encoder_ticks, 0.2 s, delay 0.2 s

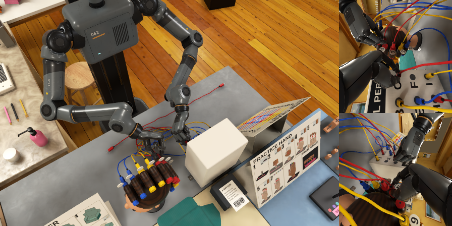R joints 31 38 -36 108 36 -52 -49, 661 -94 229, 74 -14 -66, 12 99 -8, 0, tips 16 34 123, 24 56 124, 6 45 63, -14 43 56. L joints 34 42 -55 101 5 -32 1, 657 53 180, 73 11 -67, -33 93 -20, 0, tips 15 -36 123, 24 -57 124, 6 -45 63, -14 -42 57. Torso joints 711. Camera 1031 -274 1196, -45 29 -84, 56 83 -1
2402,2480,1642,3275,2463,1454,1493,0,16,34,123,24,56,124,6,45,63,-14,43,56,2432,2522,1426,3197,2108,1683,2056,0,15,-36,123,24,-57,124,6,-45,63,-14,-42,57,711

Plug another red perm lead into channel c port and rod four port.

2392,2483,1642,3287,2454,1455,1498,0,21,50,118,23,41,118,6,45,63,-14,43,56,2434,2520,1426,3193,2109,1684,2055,0,22,-57,114,22,-36,114,6,-45,63,-13,-42,57,711
